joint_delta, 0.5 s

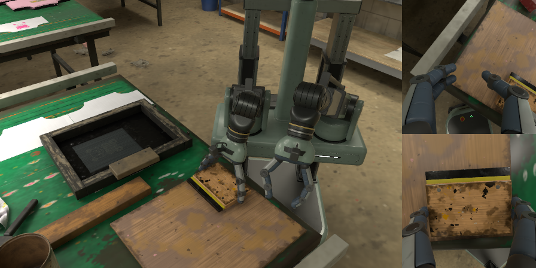R joints 1 119 53 -13 -105 129, 517 -231 25, 22 -22 -95, -71 -71 0, 126, tips 0 -81 142, 12 81 143, -12 82 142. L joints -24 120 175 -3 -90 99, 639 -77 118, 49 -16 -86, -26 -97 3, 46, tips 0 32 145, 12 -31 147, -12 -31 146. Torso joints 320. Camera 1244 -193 747, -79 -11 -60, -13 99 0

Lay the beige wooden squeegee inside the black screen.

R501527513499474493500t500535509i500471508m500472509 L500500500500500500508t500504500i500496500m500496500
